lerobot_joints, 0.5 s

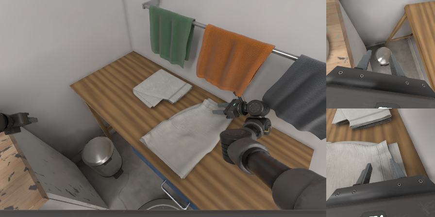R joints 43 -6 80 61 -73 -90 -41, 636 -305 860, 50 57 -66, 75 -66 0, 52. L joints 5 49 23 100 -82 -49 95, 484 606 958, 54 21 -82, 36 -93 0, 50. Torso joints 830. Base. Head 0 52. Camera 125 0 1519, 61 0 -79, 0 -100 0
{"right_j1.pos": 43.5, "right_j2.pos": -6.3, "right_j3.pos": 79.5, "right_j4.pos": 61.3, "right_j5.pos": -73.0, "right_j6.pos": -90.1, "right_j7.pos": -41.1, "right_grip.pos": 47, "left_j1.pos": 5.1, "left_j2.pos": 49.1, "left_j3.pos": 23.0, "left_j4.pos": 99.8, "left_j5.pos": -81.6, "left_j6.pos": -48.5, "left_j7.pos": 95.3, "left_grip.pos": 46, "t1.pos": 830.1, "forward.pos": 0.0, "left.pos": 0.0, "turn_left.pos": 0.0, "pan.pos": 0.0, "tilt.pos": 52.1}

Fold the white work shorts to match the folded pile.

{"right_j1.pos": 42.8, "right_j2.pos": -6.2, "right_j3.pos": 78.6, "right_j4.pos": 61.0, "right_j5.pos": -72.3, "right_j6.pos": -89.0, "right_j7.pos": -41.4, "right_grip.pos": 47, "left_j1.pos": 5.1, "left_j2.pos": 49.1, "left_j3.pos": 23.0, "left_j4.pos": 99.8, "left_j5.pos": -81.7, "left_j6.pos": -48.5, "left_j7.pos": 95.4, "left_grip.pos": 46, "t1.pos": 830.1, "forward.pos": 0.0, "left.pos": 0.0, "turn_left.pos": 0.0, "pan.pos": 0.1, "tilt.pos": 52.1}
